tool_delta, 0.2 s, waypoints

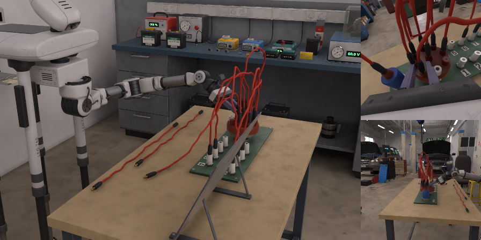R 249 612 1762, 66 50 -56, -64 -2 -77, 27. Base. Camera 1566, 0 35 94, 100 0 0

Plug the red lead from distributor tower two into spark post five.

R499500500 B500500500
